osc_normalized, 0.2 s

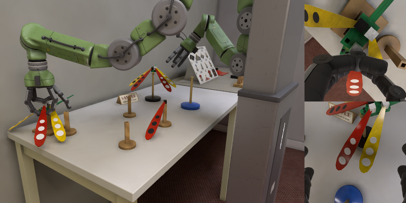R 405 -188 1019, 53 32 -79, 38 -92 -11, 126, tips 18 -74 147, 18 74 147, -18 74 147, -18 -74 147. L 506 467 896, 5 -1 -100, -54 -84 -1, 47, tips 18 85 142, 18 22 102, -18 -15 147, -18 16 146. Base. Camera -295 793 1162, 63 -72 -29, -75 -66 1

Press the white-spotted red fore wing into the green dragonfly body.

[0.000, 0.000, 0.000, 0.000, 0.000, 0.000, -1.00, 0.000, 0.000, 0.000, 0.000, 0.000, 0.000, 0.000, 0.000, 0.000, 0.000, 0.000, 0.000, -0.003, 0.002, -0.019, -0.067, -0.116, 0.000, 0.26, 0.000, 0.000, 0.000, 0.000, 0.000, 0.000, 0.000, 0.000, 0.000, 0.000, 0.000, 0.000, 0.000, 0.000, 0.000]
